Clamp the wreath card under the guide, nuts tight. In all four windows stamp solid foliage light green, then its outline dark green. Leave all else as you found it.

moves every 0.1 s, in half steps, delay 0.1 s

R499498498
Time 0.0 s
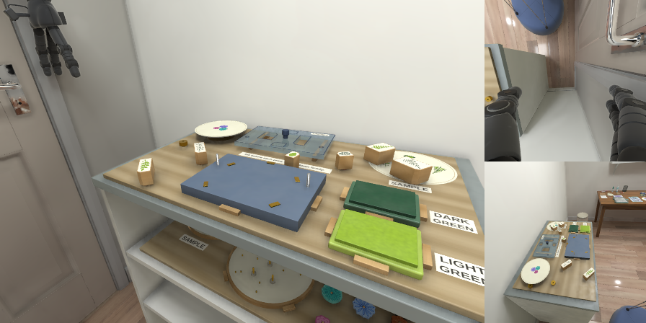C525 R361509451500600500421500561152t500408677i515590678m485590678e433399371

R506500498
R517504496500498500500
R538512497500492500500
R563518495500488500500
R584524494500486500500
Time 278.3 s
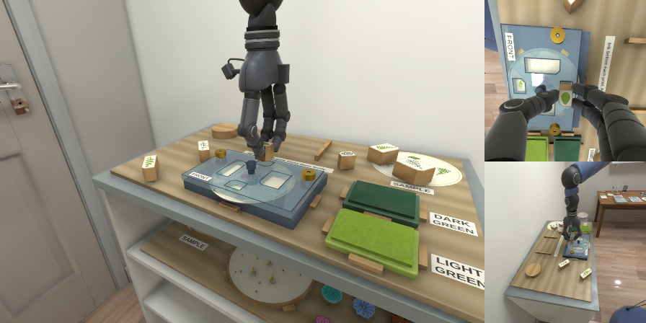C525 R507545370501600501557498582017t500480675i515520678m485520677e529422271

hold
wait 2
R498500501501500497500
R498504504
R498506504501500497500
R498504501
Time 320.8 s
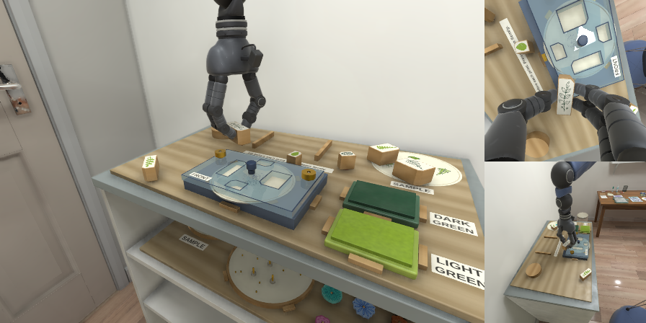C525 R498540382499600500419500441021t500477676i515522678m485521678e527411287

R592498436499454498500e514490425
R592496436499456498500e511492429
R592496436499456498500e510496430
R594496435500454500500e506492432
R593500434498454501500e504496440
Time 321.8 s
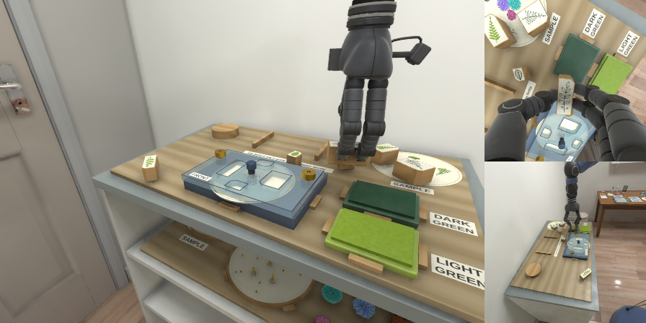C525 R545540350499600499484499401021t500477676i515521678m485521678e529406256

R553516461499472498500e503536475
R530540476499484498500e503536493
R513550491e503530508
R502546499e502526518
R497534499e502520511
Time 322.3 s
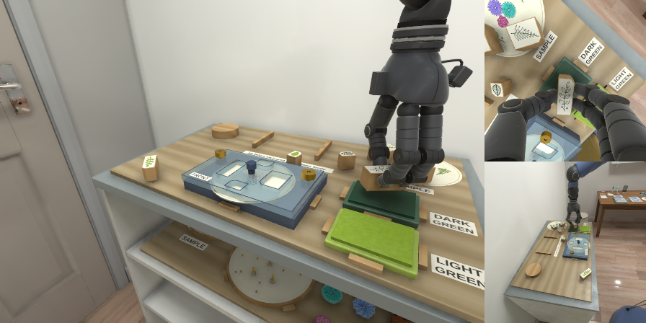C525 R556549342500600498501498400021t500477676i515521678m485521678e530412251

R494524499502500499500e500516512
R496514498
hold
hold
hold
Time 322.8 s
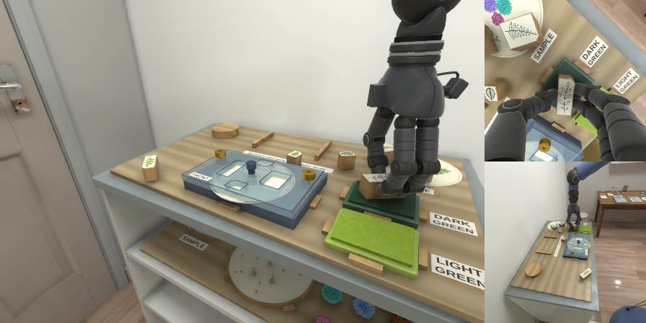C525 R556552342501600499501499400021t500478675i515522678m485521678e530414252

R496502498
R494486499500498500500
R488460500500496500500
R475436506500492500500
R449438516500482500500
R424456525500470500500
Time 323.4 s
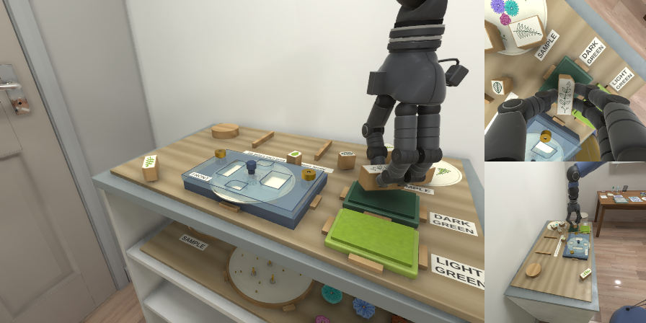C525 R554546343500600499504499400021t500478675i515522678m485521678e530411249

R406476534498462501500e500484526
R398486537498458501500e500486540
R394490539498456501500e500488540
R393490537501456502500e499492539
R392490536501456502500e498490544
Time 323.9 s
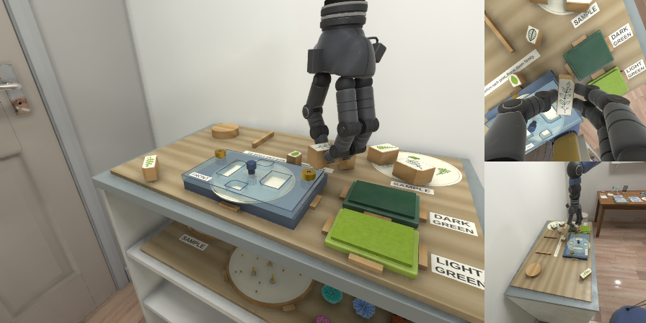C525 R531539352501600498537498407021t500478675i515522678m485521678e529406256

R395488536500456500500
R393488537498456501500
R395490536499456503500
R402494536501460502500
R415500531501466502500e492496558
